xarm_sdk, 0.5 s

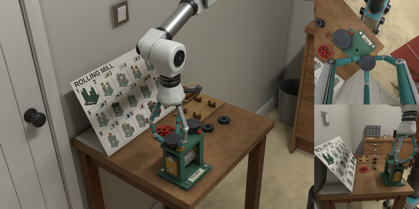R 505 89 176, 0 0 -100, 12 99 0, 50, tips 0 -31 199, 28 16 199, -27 16 199. Base. Camera 198 1083 972, 28 -79 -54, -95 -30 -6
arm.set_servo_cartesian([504.6, 89.0, 176.5, -179.9, 0.1, 173.3])
arm.set_gripper_position(243)
arm.move_thumb(0.0, -30.7, 199.1)
arm.move_index(27.8, 16.3, 199.3)
arm.move_middle(-26.9, 15.7, 199.4)
base.move(0.0, 0.0, 0.0)

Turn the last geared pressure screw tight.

arm.set_servo_cartesian([505.2, 88.9, 176.5, -179.9, 0.1, 205.0])
arm.set_gripper_position(295)
arm.move_thumb(0.0, -37.3, 199.2)
arm.move_index(33.3, 19.4, 199.4)
arm.move_middle(-33.1, 19.4, 199.5)
base.move(-0.1, 0.1, 0.0)
